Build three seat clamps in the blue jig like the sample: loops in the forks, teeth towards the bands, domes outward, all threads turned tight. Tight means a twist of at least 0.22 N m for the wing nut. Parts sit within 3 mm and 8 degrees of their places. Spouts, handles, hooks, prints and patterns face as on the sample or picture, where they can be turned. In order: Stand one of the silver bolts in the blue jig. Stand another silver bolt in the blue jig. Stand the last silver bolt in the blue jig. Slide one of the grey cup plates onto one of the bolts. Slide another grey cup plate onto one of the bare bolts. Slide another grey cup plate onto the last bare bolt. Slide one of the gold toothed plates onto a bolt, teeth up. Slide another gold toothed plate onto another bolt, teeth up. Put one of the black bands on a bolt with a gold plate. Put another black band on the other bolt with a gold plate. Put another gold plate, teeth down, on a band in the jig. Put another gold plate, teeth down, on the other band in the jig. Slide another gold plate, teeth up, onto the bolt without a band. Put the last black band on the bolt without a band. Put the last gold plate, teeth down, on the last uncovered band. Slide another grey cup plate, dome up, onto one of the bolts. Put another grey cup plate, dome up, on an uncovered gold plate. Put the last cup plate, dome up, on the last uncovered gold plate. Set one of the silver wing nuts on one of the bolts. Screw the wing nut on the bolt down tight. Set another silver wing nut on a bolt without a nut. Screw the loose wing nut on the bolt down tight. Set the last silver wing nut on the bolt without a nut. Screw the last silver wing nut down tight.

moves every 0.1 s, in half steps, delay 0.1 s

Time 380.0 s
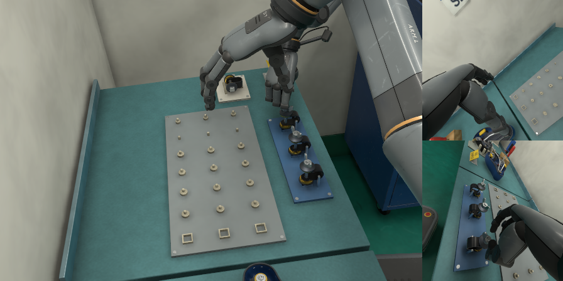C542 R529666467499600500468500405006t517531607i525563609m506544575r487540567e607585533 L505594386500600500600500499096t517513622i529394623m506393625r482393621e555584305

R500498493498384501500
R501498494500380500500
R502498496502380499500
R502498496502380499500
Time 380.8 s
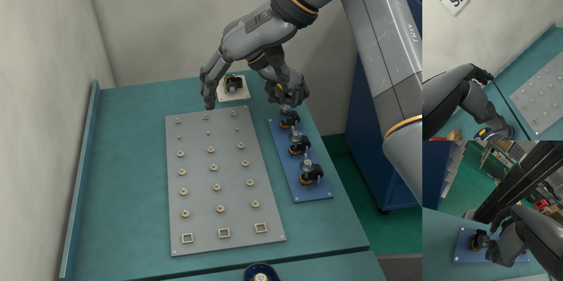C542 R530665465498600498600502492006t517530607i525563609m506544575r487540567e570593517 L505594386500600500600500499096t517513622i529394623m506393625r482393621e555584305

R504514502502412499500e445450480
R503518501500486500500e479478492
R500516500500538500500e502498503
R499510503500534500500
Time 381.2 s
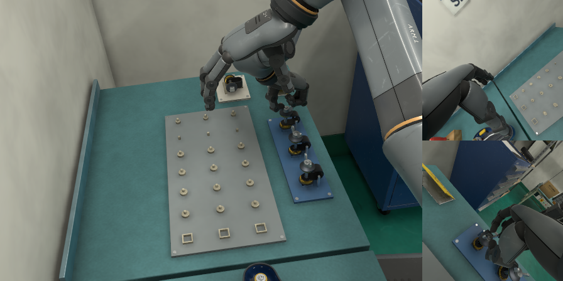C542 R531669465499600499595502530006t517530607i525563609m506544575r487540567e564587515 L505594385500600500600500499096t517513622i529394623m506393625r482393621e555584305

hold
hold
R501498497
hold
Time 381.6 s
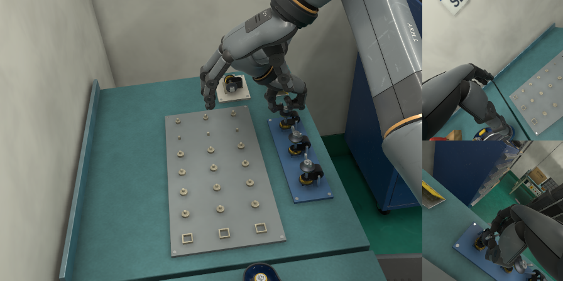C542 R531669466499600499598502520006t517530607i525563609m506544575r487540567e564588515 L505594386500600500600500499096t517513622i529394623m506393625r482393621e554584305

R500500500500502500500
R500500500500526500500
R498500501499556498500
R498500501499564498500
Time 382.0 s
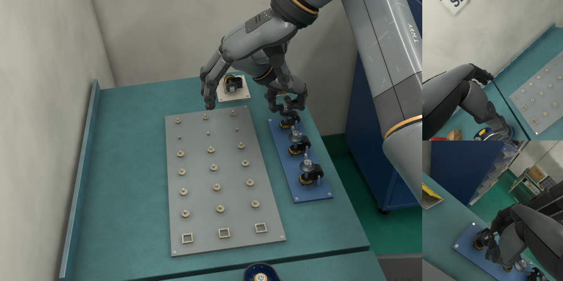C542 R531669465499600499600502507006t517530607i525563609m506544575r487540567e566588517 L505594386500600500600500499096t517513622i529394623m506393625r482393621e555584305

R497500499499554498500
R497500499500546500500
R498500501500544500500
R500500500500544500500i500499500
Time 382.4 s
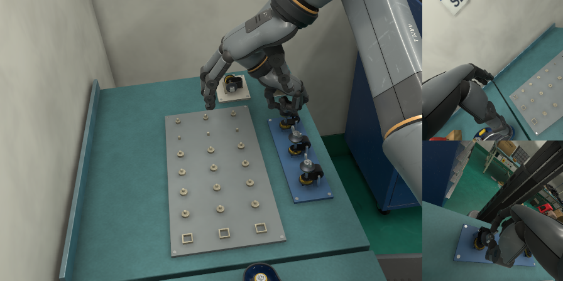C542 R530669465499600499595501468006t516530607i525563609m506544575r487540567e571587520 L505594386500600500600500499096t517513622i529394623m506393625r482393621e555584305

R500500500500546500500t501500500
R500500500499546498500t502500500e520486516
R498500501499544498500
R498500501500544500500
